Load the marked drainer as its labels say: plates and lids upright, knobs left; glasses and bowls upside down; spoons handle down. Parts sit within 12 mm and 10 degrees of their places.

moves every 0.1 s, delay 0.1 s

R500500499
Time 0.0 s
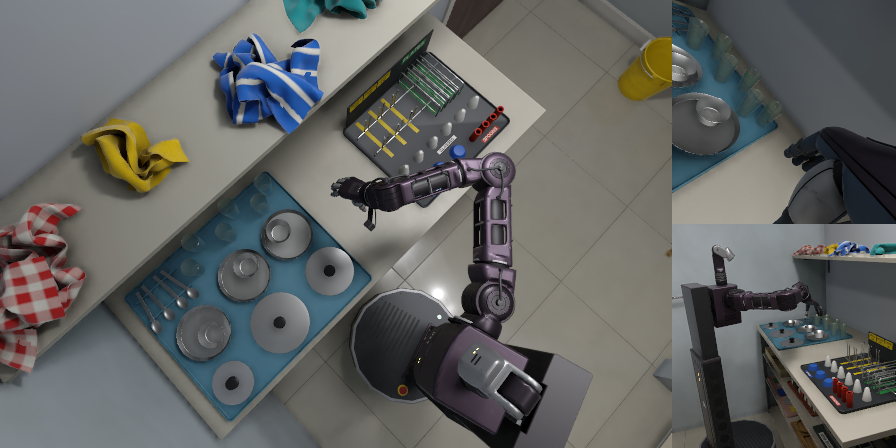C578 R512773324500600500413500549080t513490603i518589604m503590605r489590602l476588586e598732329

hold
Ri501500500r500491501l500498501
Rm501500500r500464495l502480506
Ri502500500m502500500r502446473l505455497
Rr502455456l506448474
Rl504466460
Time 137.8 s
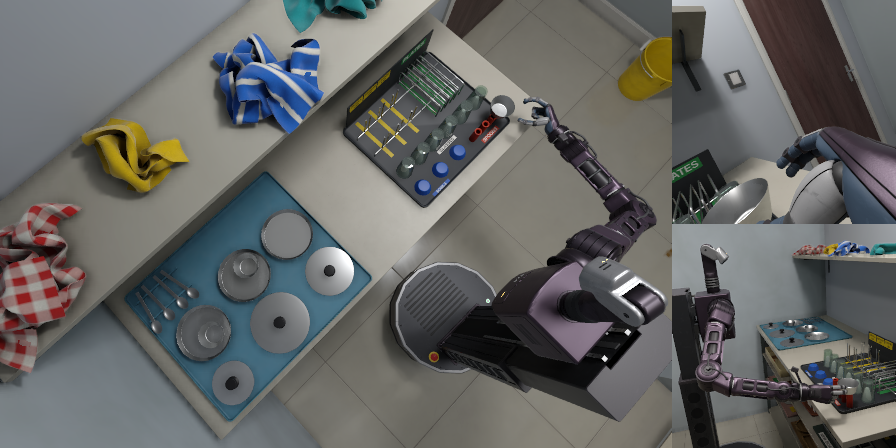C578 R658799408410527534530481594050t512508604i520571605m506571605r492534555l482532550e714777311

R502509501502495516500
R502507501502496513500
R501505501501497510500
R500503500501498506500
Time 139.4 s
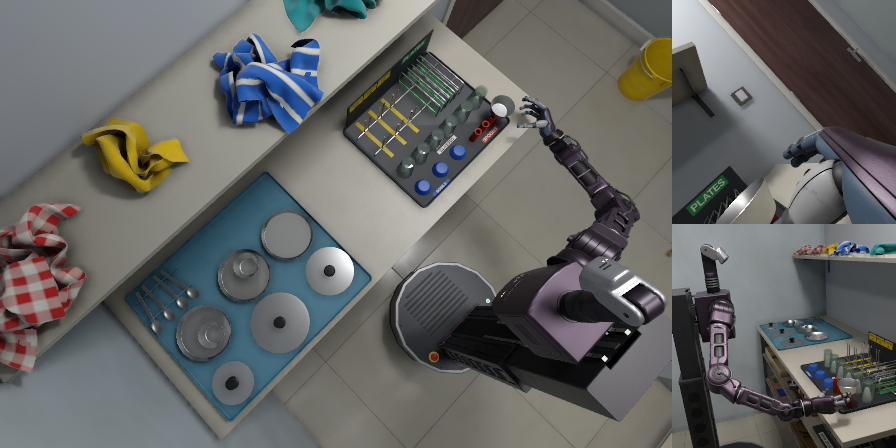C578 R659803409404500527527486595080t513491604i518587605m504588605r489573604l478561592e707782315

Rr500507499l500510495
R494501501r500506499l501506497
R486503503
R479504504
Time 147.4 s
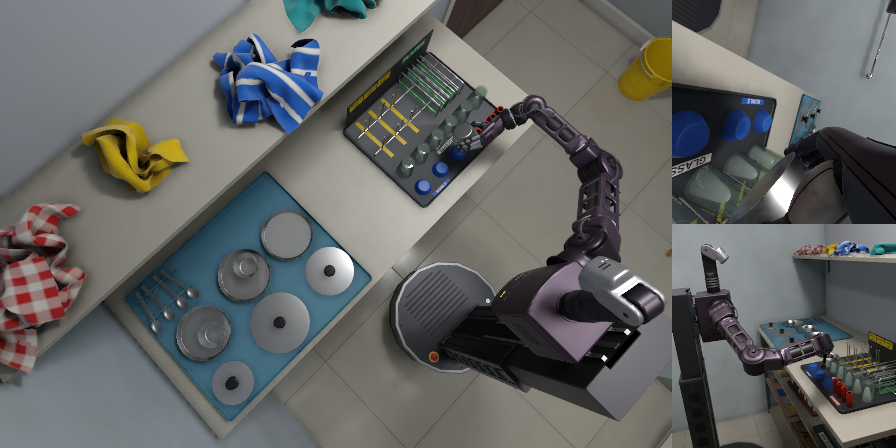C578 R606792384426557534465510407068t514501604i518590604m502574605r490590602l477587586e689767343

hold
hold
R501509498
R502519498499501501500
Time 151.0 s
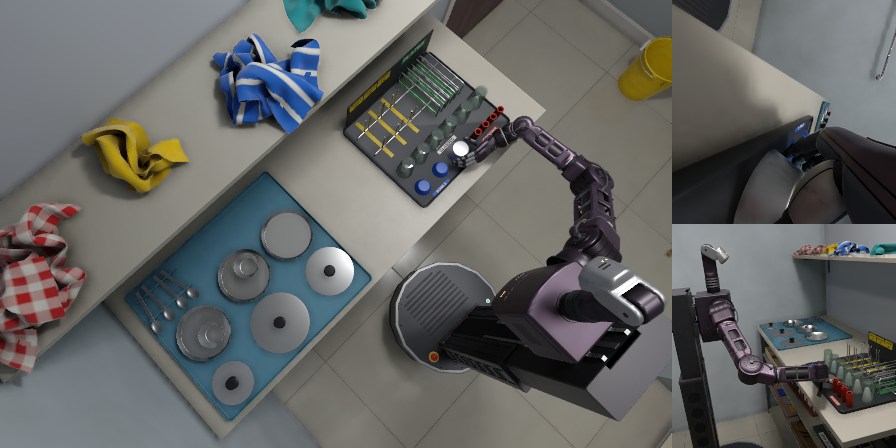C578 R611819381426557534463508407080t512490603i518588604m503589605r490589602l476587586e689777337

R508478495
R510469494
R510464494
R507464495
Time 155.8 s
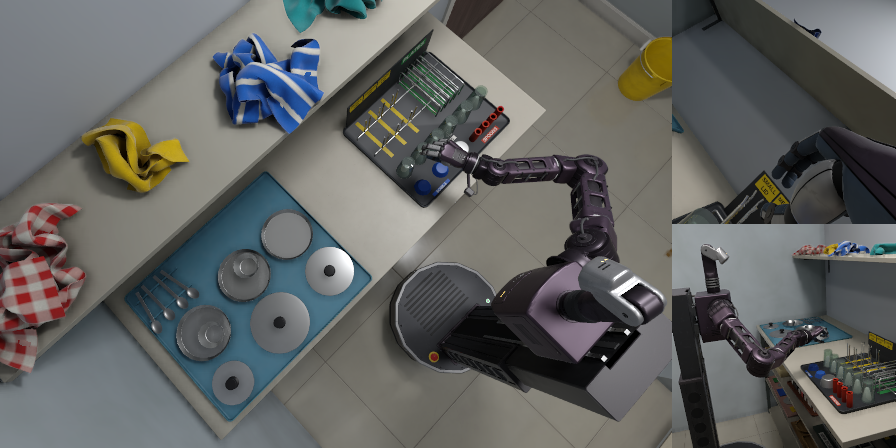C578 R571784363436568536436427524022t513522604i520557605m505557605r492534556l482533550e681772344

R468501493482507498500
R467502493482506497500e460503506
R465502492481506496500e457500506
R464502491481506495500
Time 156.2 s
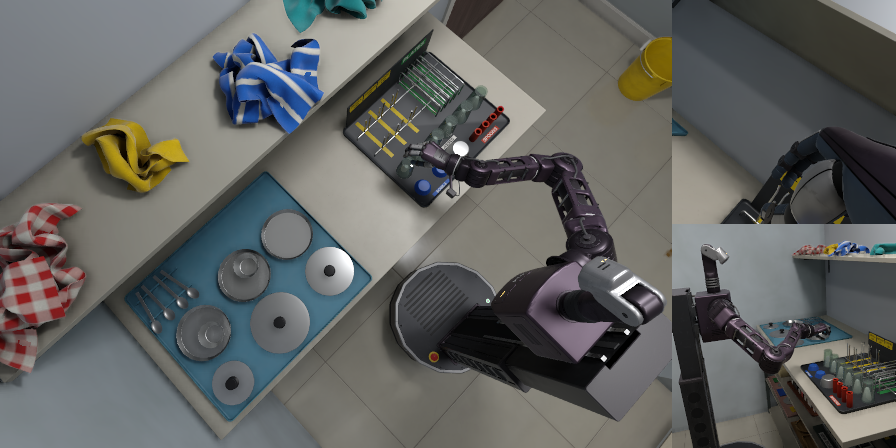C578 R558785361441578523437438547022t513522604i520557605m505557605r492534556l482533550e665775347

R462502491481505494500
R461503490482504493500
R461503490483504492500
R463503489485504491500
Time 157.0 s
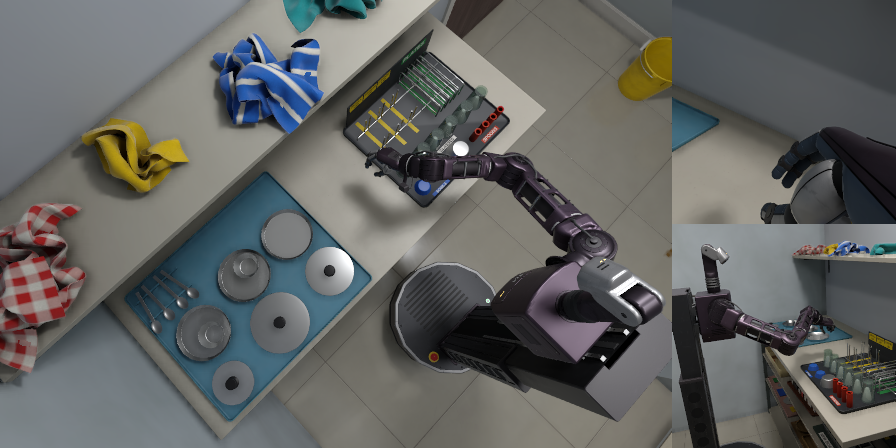C578 R530788353460591490436480574022t513522604i520557605m505557605r492534556l482533550e629771345

hold
R500499499
hold
hold
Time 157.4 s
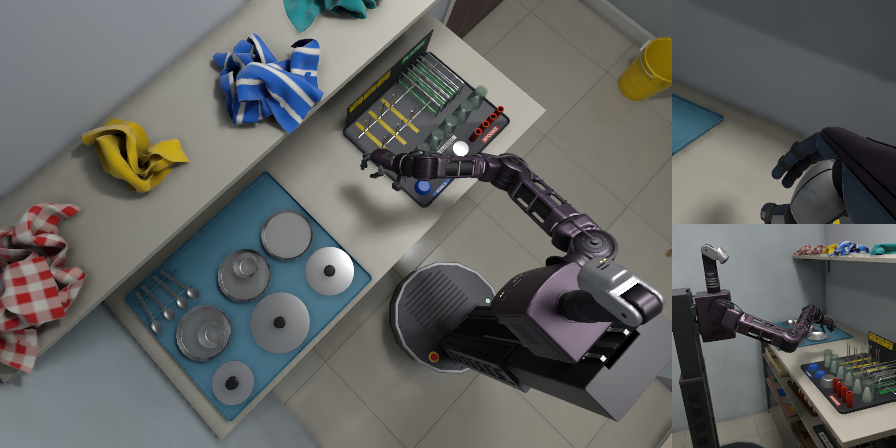C578 R528788352462592487436484575022t513522604i520557605m505557605r492534556l482533550e626770344

B501503502
B504511508
B509523517
B514534525
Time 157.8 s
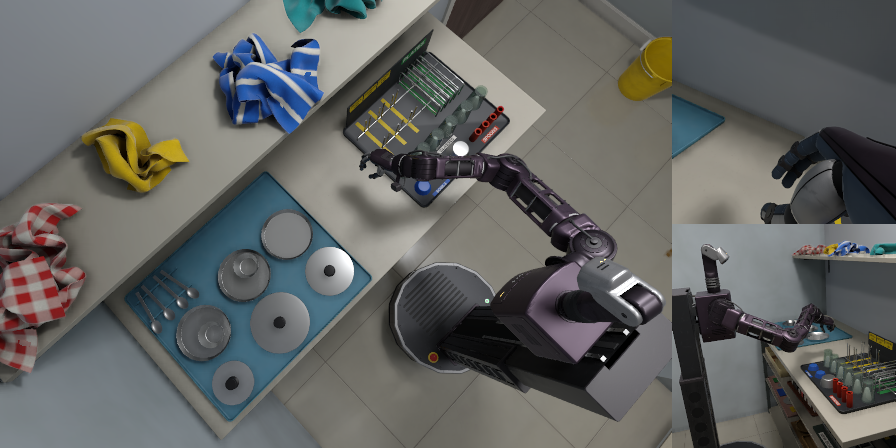C578 R526788351462591487435484575022t513522604i520557605m505557605r492534556l482533550e623770343

B517544532
B519552538
B520557542
B521559543
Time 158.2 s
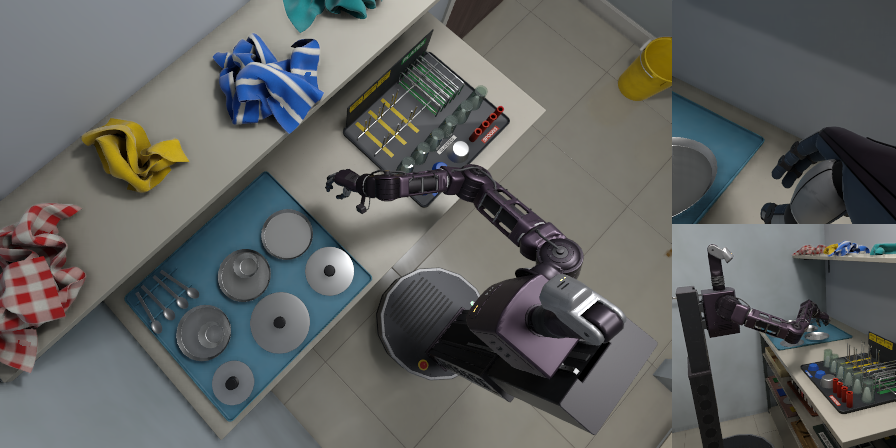C578 R497788331463592483429484568022t513522604i520557605m505557605r492534556l482533550e595770333

B521559543
B521555541
B519549537
B516542531
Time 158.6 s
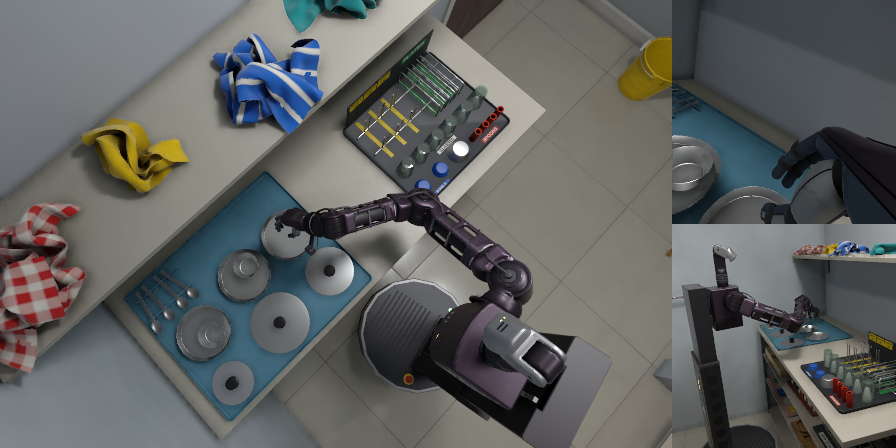C578 R462788301466592479420484558022t513522604i520557605m505557605r492534556l482533550e559770316

B512533524
B507520515
B503508507
hold
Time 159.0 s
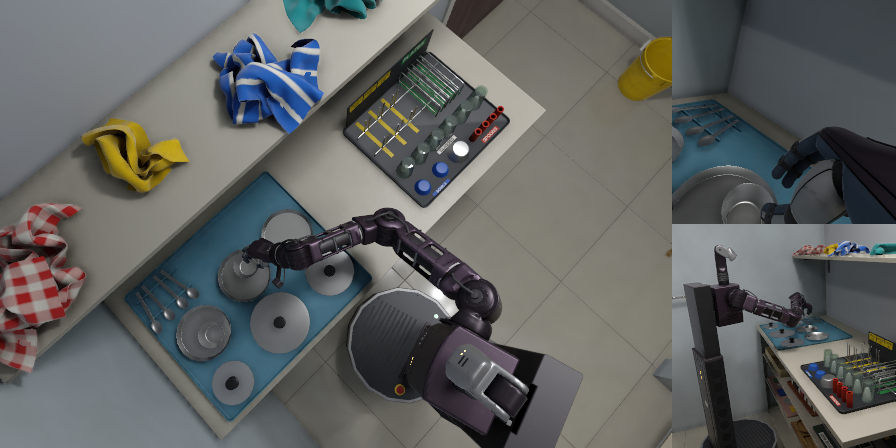C578 R443788281468592477416484552022t513522604i520557605m505557605r492534556l482533550e539770304

hold
hold
hold
hold
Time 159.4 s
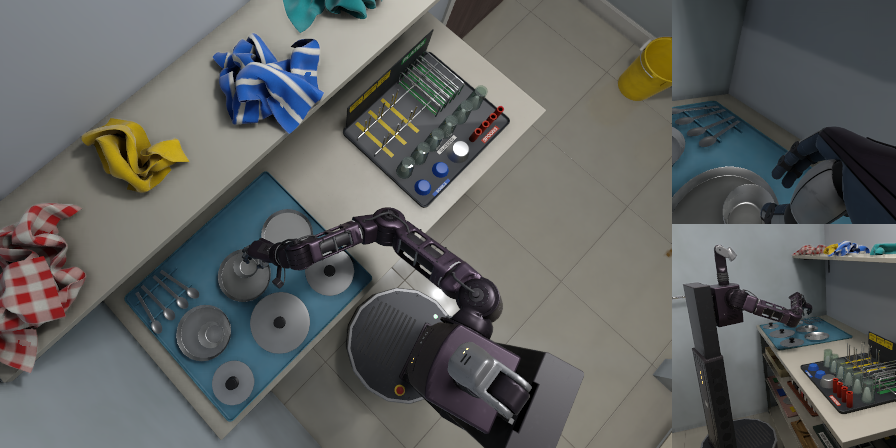C578 R444788281468591476416484552022t513522604i520557605m505557605r492534556l482533550e539770304

hold
hold
R500509498
R500520497
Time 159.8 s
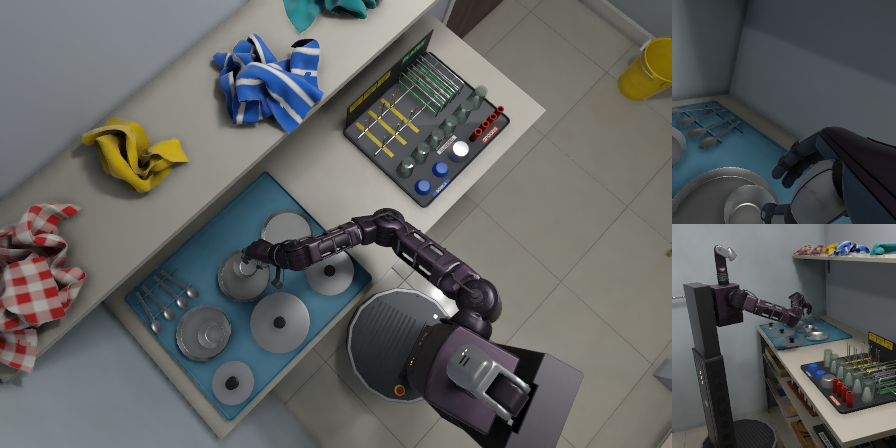C578 R443788281468592476416484552022t513522604i520557605m505557605r492534556l482533550e539770303

R500530496
R499532497
R500529497
R500522498
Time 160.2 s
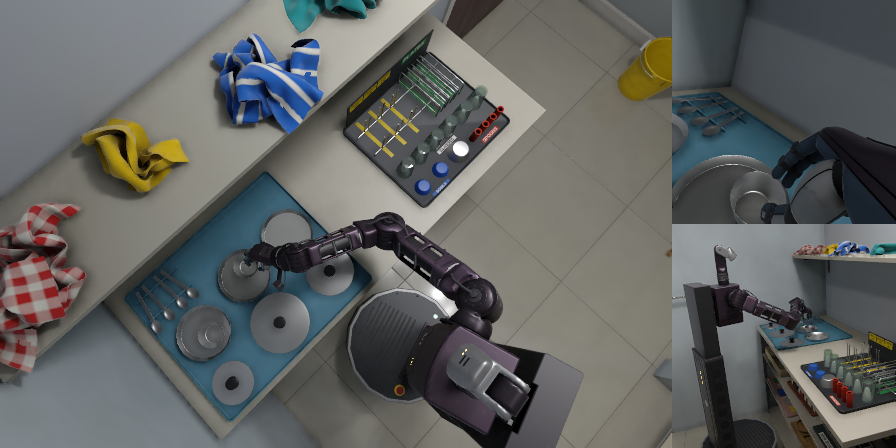C578 R443797281468592476416484552022t513522604i520557605m505557605r492534556l482533550e540775301

R500511498
hold
hold
hold
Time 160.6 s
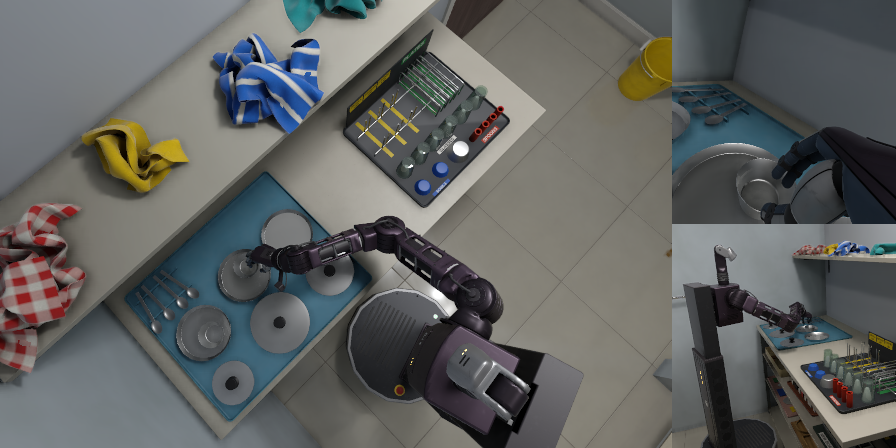C578 R443804280468592476416484552022t513522604i520557605m505557605r492534556l482533550e541777300

hold
hold
R501499498
hold
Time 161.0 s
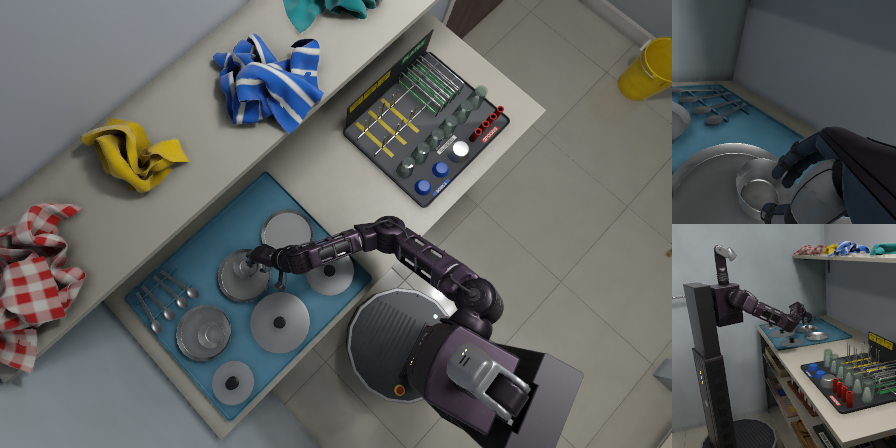C578 R443804280468592476416484552022t513522604i520557605m505557605r492534556l482533550e541777300

hold
hold
R498508497
R496518496
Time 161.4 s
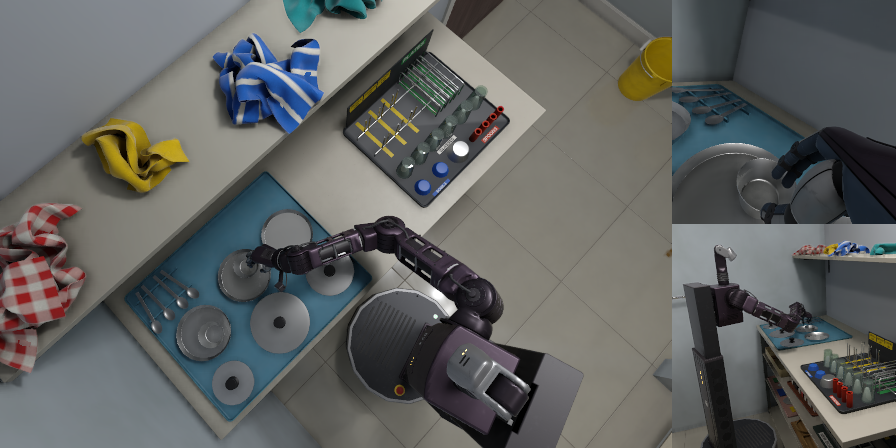C578 R443804280468592476416484552022t513522604i520557605m505557605r492534556l482533550e541777300

R494526494
R493528494
R494525495
R496517497e497503494
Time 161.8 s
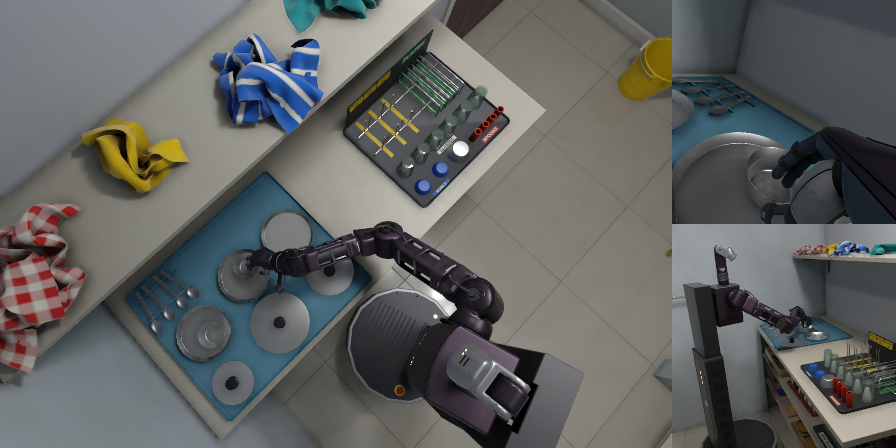C578 R441812279468592476416484552022t513522604i520557605m505557605r492534556l482533550e540781296

R499509497e498500498
R500503498
hold
hold
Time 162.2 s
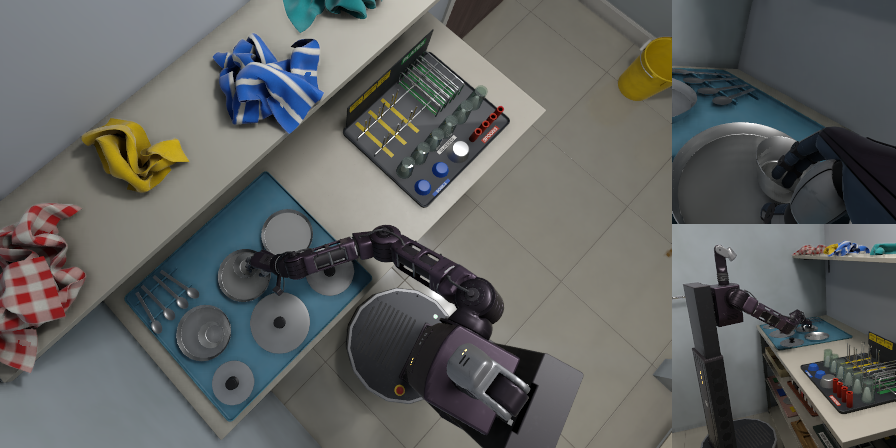C578 R439818278468592476416484552022t513522604i520557605m505557605r492534556l482533550e539781294

hold
Rt500505500i500495500m500496500
hold
Ri500495500m500496500
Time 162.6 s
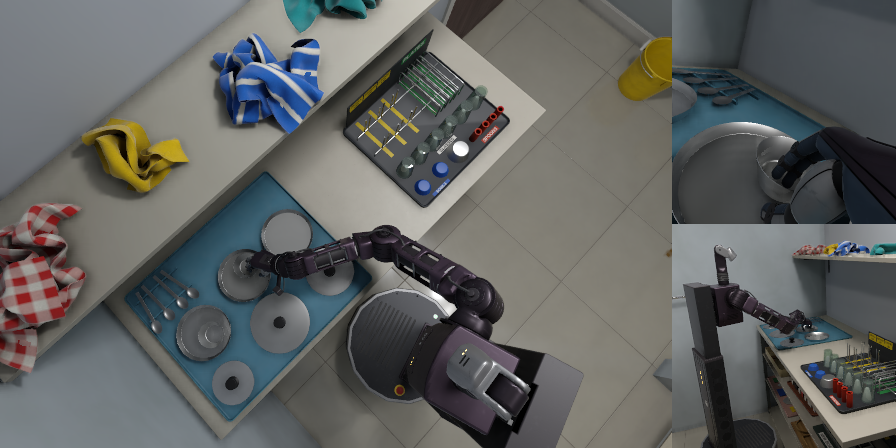C578 R439818278468592476416484552021t513523604i520556605m505556605r492534556l482533550e539781294

Rt500504500i500495500m500496500
Rt500504500i500495500m500496500
Rt500504500i500495500m500496500
Rt500504500i500494500m500495500
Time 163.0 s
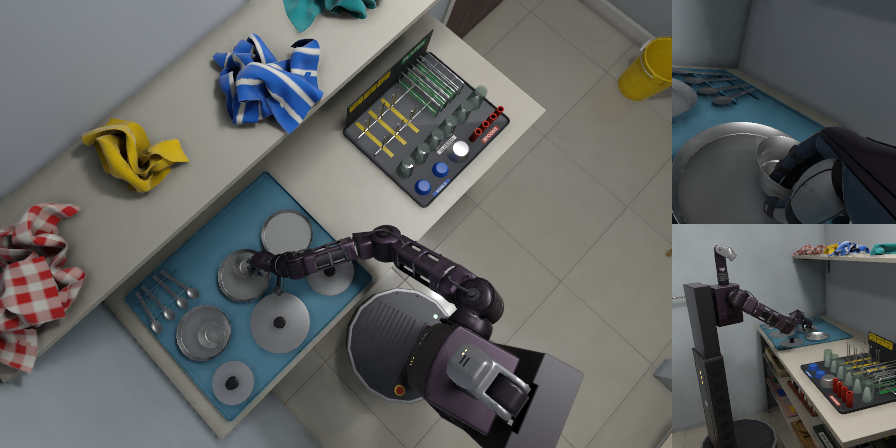C578 R439818278468592476416484552009t513528604i520549606m505551605r492534556l482533550e539781294

Rt500504500i500494500m500495500
Rt500504500m500495500
Rt499500500i499499499m500497500
Rt501511496i498493497m499496498r500500499
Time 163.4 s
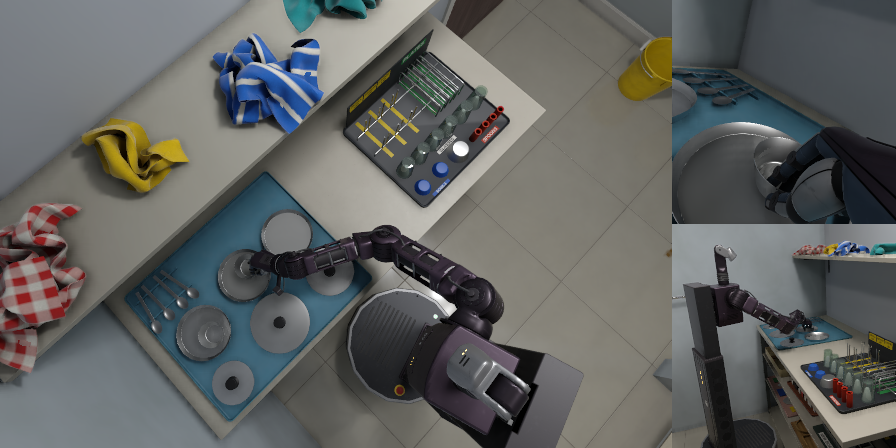C578 R439818278468592476416484552001t513531605i521545606m505546606r492534556l482533550e539781294

Rt502522490i497489495m499491495r500500497l500500498
Rt504530484i496485493m499488492l501500498
Rt504528485
Rt504528485m500487492r500500498l501501498
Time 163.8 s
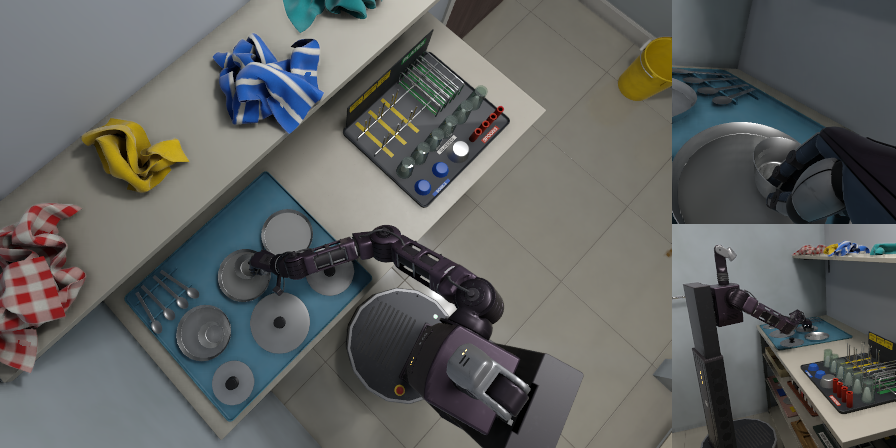C578 R439818278468592476416484552000t512533604i520543605m505545605r492534553l482533548e539781294

Rr500500498
Rr500500498l500500498
hold
Rr500500498l500500498
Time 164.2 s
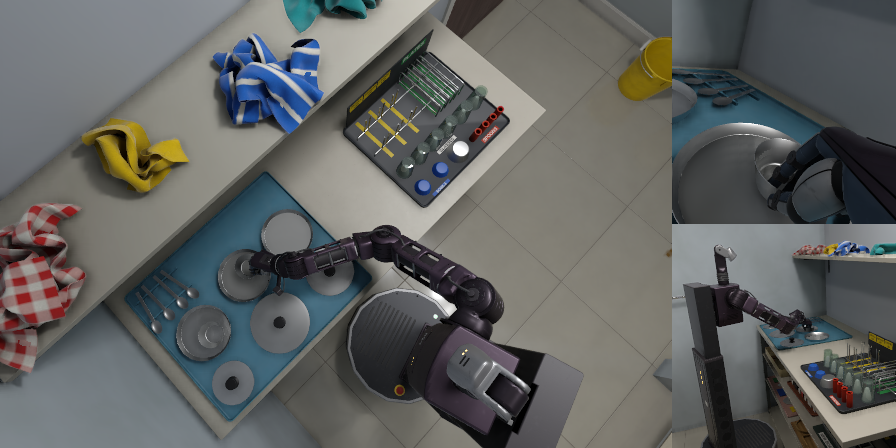C578 R439818278467591476416484552000t511533604i520542605m502545605r492534551l482534546e539781294

hold
hold
Rr500501498l500501498
hold
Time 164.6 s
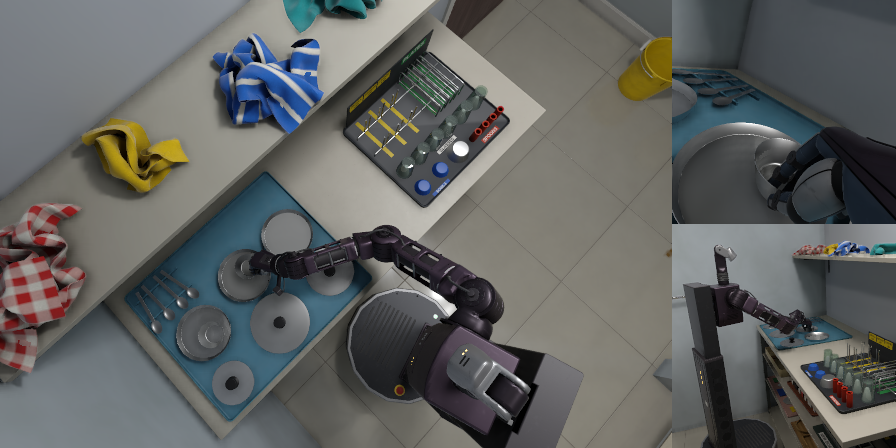C578 R439818278467591476416484552000t511533604i520542605m502545605r492534550l482534545e539781294

R500501499
hold
Rm502487492r500501499l500501500
hold
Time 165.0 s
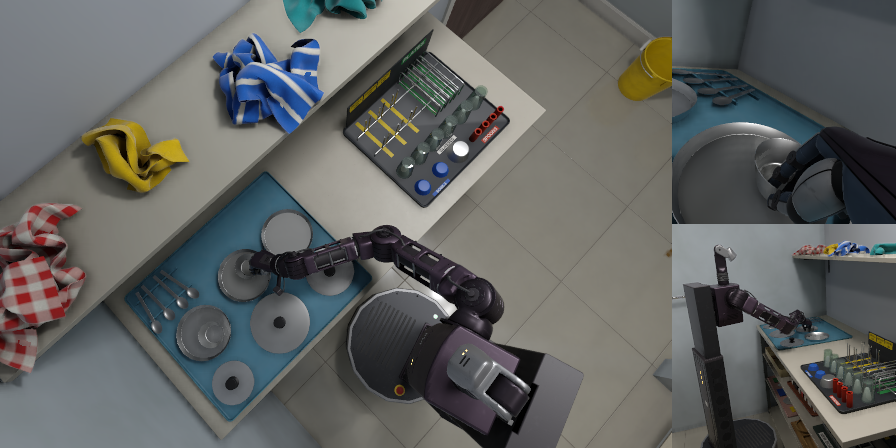C578 R439818278467591476416484552000t511533604i520542605m502545605r492534548l482534543e539782294

R500500499l501498502
Rl501498502
hold
Ri496485493l501499501
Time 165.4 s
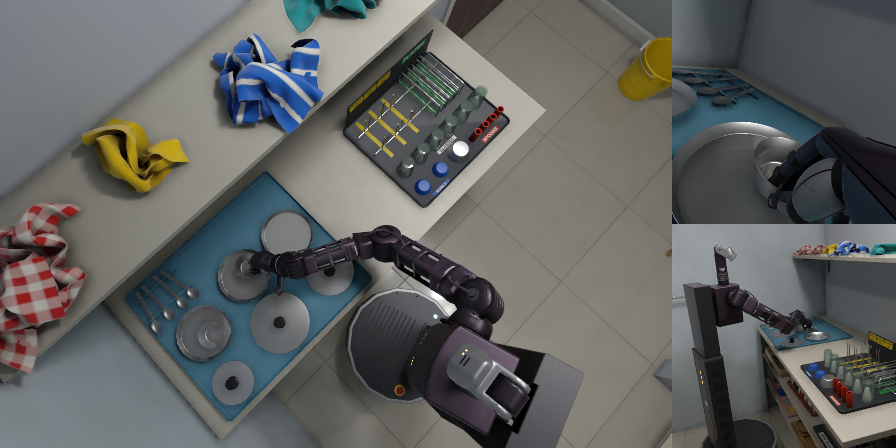C578 R439818278468592476416484552000t512533604i520543605m505545604r492535547l482533544e539782294

hold
Rm499488493l501499501
hold
hold
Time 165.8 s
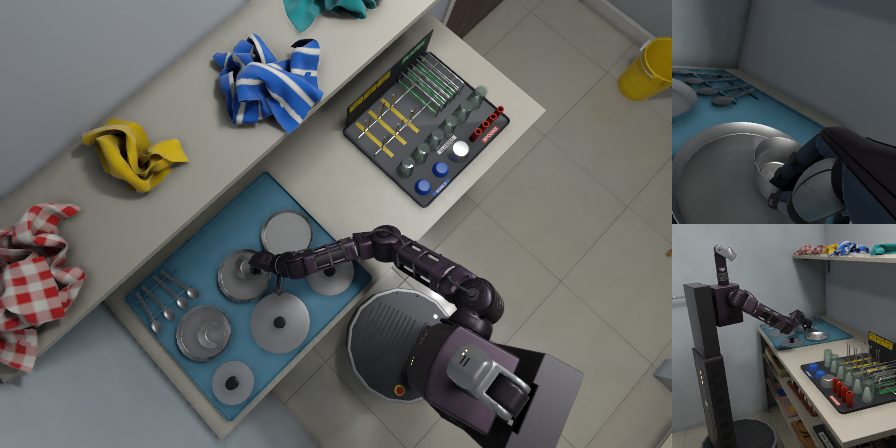C578 R439818278468591476416484552000t511533604i518543606m505545604r492535547l483533545e539781294

hold
hold
R500489499
R501478500
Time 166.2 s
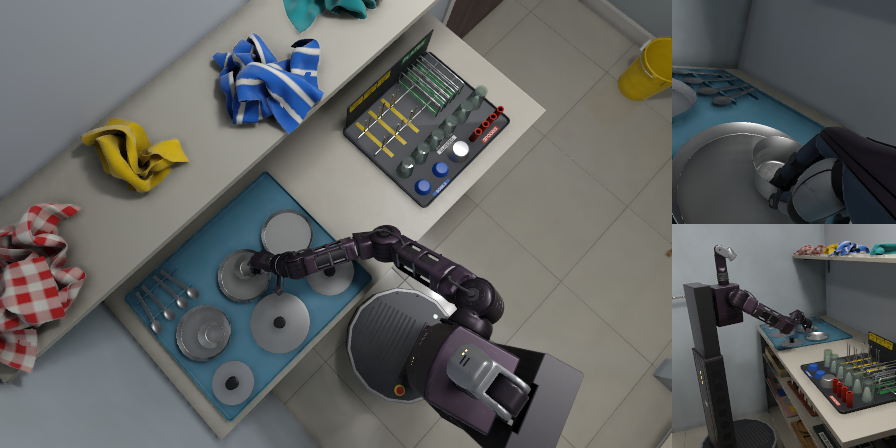C578 R439818278468591476416484552000t511534604i518543605m507544604r492535547l483532545e539781294

R506467506500502500500
R512463514500504501500
R521464525501507502500
R528470534501509502500
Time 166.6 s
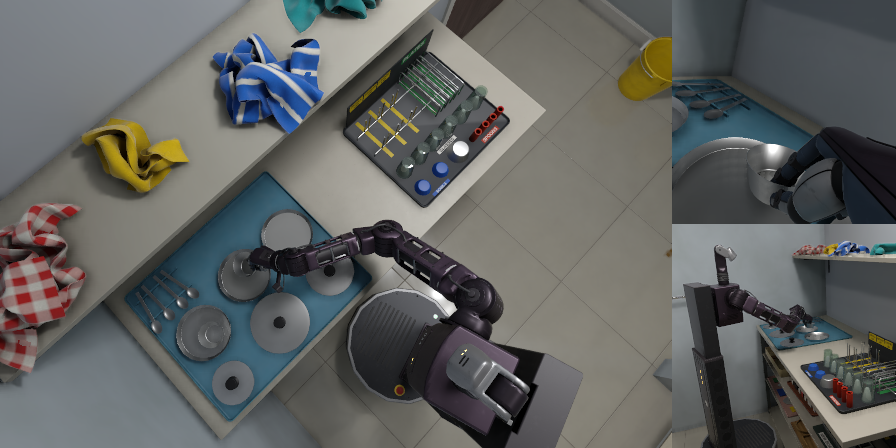C578 R441808281467591477418484554000t510535603i518543605m508545604r492535547l483532545e540779298

R532475539501510502500e529493528
R533477540501510502500e531492527
R533478539501510503500e532492524
R533480539502510503500e533493521
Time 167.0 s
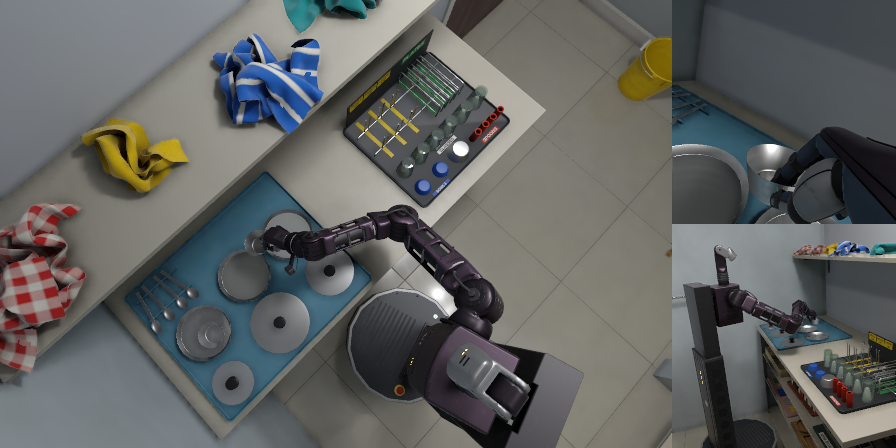C578 R453797296461591483426481564000t510535603i518543605m508545604r492535547l483532545e551776309

R534481539502511502500e533492520
R535483539502511502500e534491518
R536485539503511502500e536491516
R537487539503511503500e538490514
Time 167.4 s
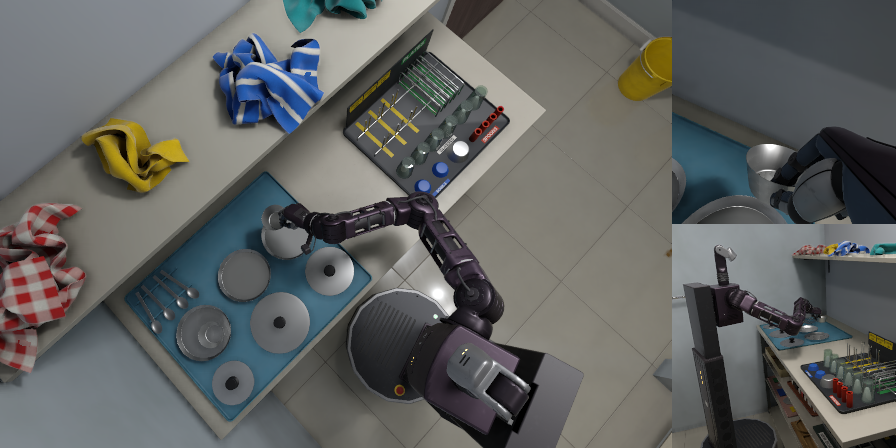C578 R466789313456589491437477574000t510535603i518543605m508545604r492535547l483532545e564773317

R539489538503511503500
R539490538504511503500
R539493537504512502500
R539494536504512502500
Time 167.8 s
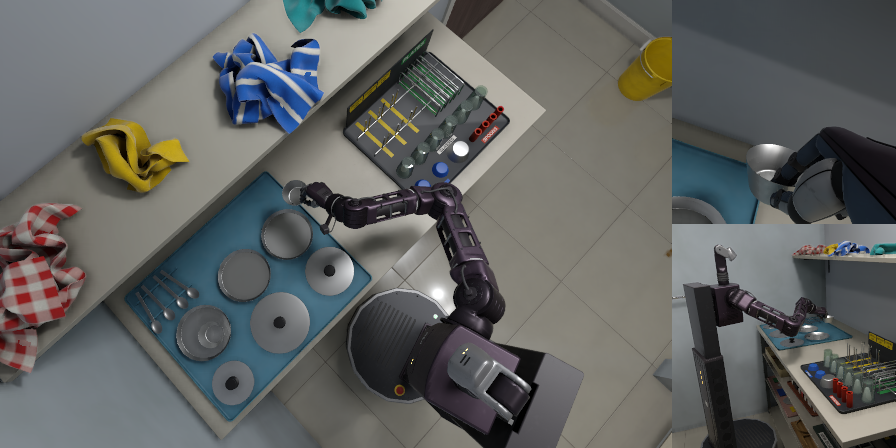C578 R482785329452587502450471582000t510535603i518543605m508545604r492535547l483532545e580769322

R537496532504511503500
R533496528504510503500e532484504
R526497521503508502500
R518498514503506501500
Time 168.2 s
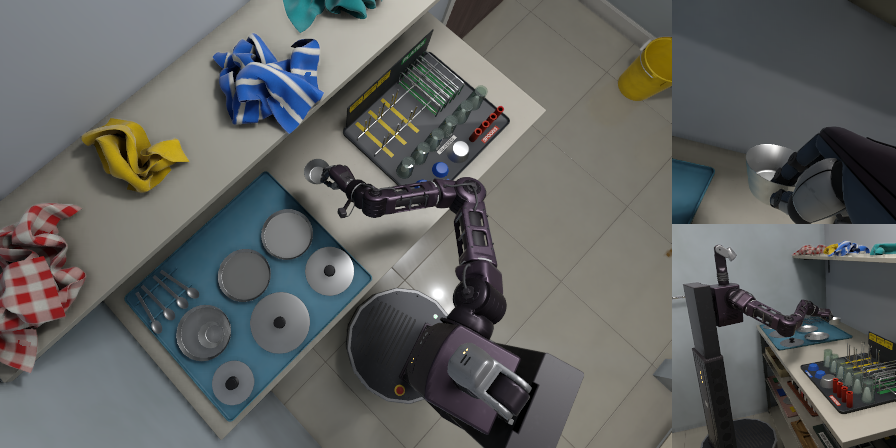C578 R496783343449585514464465587000t510535603i518543605m508545605r492535547l483532545e594764324

R509500506
R503499502
hold
hold
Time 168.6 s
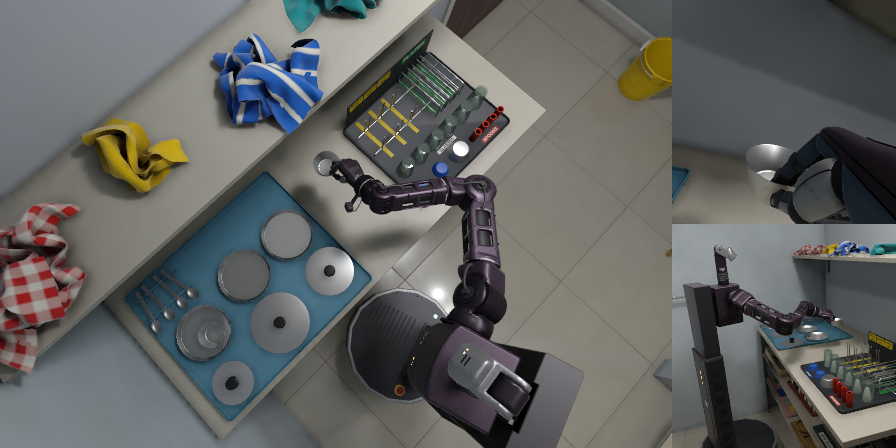C578 R501783348449584518469462587000t510535603i518543605m508545605r492535547l483532545e598761325

hold
hold
hold
R499499498
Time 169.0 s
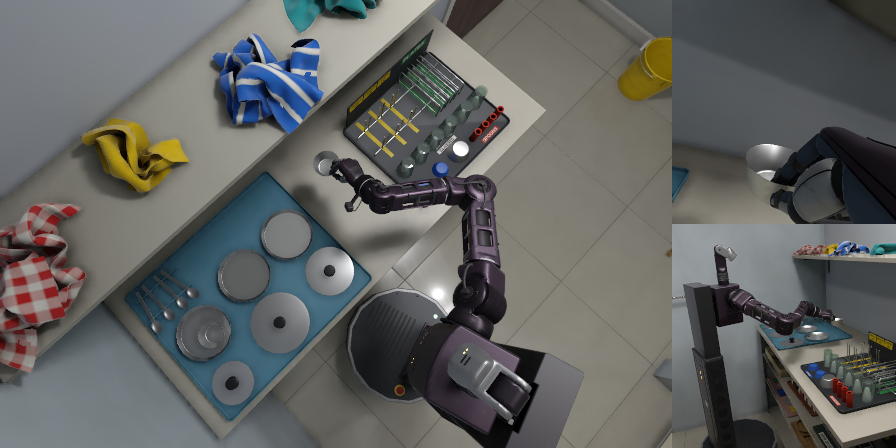C578 R501783348450584518469463587000t510535603i518543605m508545605r492535547l483532545e598761325

hold
hold
hold
B499498499
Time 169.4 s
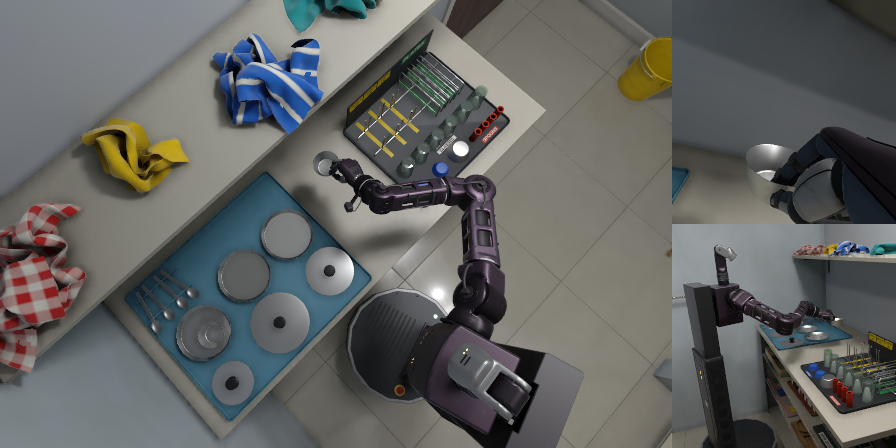C578 R501783348450584518469463587000t510535603i518543605m508545605r492535547l483532545e598761325

B496492495
B492484490
B487475485
B482467480
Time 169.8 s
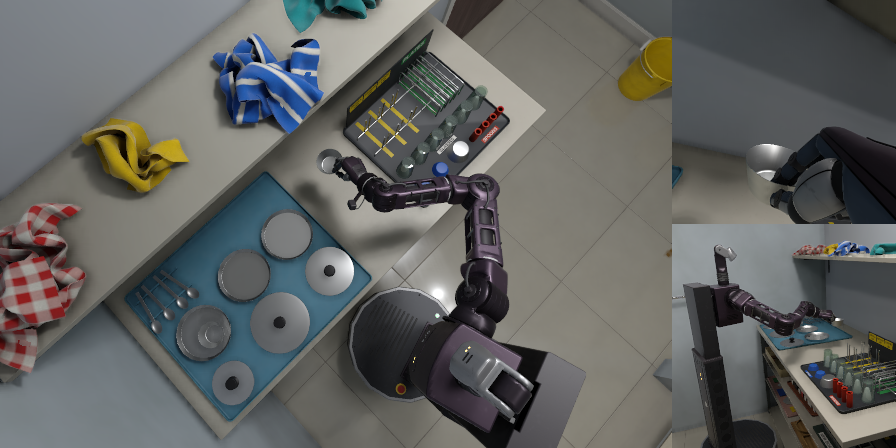C578 R504783349450584519470462588000t510535603i518543605m508545605r492535547l483532545e603761326

B479461476
B476455471
B473450469
B471446467
